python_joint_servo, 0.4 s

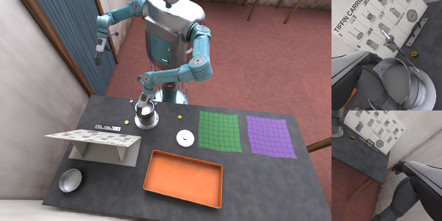R joints 30 61 -19 133 57 -81 28, 421 -269 220, 0 -1 -100, 94 35 0, 96, tips 15 -33 110, 21 125 110, 4 127 111. L joints 108 38 -124 111 56 -64 102, 500 196 141, -11 -3 -99, -96 -27 11, 96, tips 15 19 120, 21 -112 120, 4 -108 125. Torso joints 342. Base. Camera 800 627 965, -39 -33 -86, -66 75 2
right.servo_j([0.522, 1.073, -0.330, 2.327, 0.994, -1.410, 0.492])
right.gripper.move(0.096)
right.move_thumb(0.015, -0.033, 0.110)
right.move_index(0.021, 0.125, 0.110)
right.move_middle(0.004, 0.127, 0.111)
left.servo_j([1.883, 0.668, -2.166, 1.934, 0.970, -1.114, 1.776])
left.gripper.move(0.096)
left.move_thumb(0.015, 0.019, 0.120)
left.move_index(0.021, -0.112, 0.120)
left.move_middle(0.004, -0.108, 0.125)
torso.move(0.342)
base.move(0.000, 0.000, 0.000)

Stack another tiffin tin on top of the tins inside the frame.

right.move_thumb(0.015, -0.032, 0.110)
right.move_index(0.021, 0.126, 0.110)
right.move_middle(0.004, 0.126, 0.112)
left.servo_j([1.861, 0.662, -2.170, 1.926, 0.942, -1.110, 1.790])
left.move_thumb(0.015, 0.014, 0.121)
left.move_index(0.021, -0.107, 0.122)
left.move_middle(0.005, -0.100, 0.126)
